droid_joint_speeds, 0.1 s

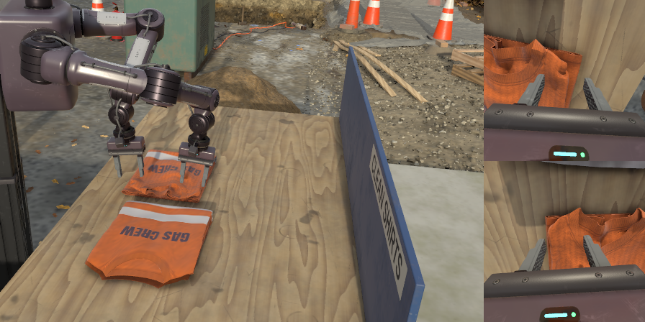R joints 82 21 -108 79 -70 3 74, 481 -91 64, -11 3 -99, -95 28 12, 60. L joints 92 1 -124 115 -58 -19 94, 287 -11 64, 10 -4 -99, -96 27 -11, 62. Torso joints 820. Base. Camera 239 -1606 867, 23 87 -43, 97 -23 5

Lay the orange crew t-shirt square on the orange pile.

[-0.05, -0.10, 0.04, -0.18, 0.00, 0.03, 0.13, 0.43, 0.02, 0.02, -0.07, 0.01, 0.07, -0.06, -0.25, 0.44, 0.000, 0.000, 0.000, 0.00]
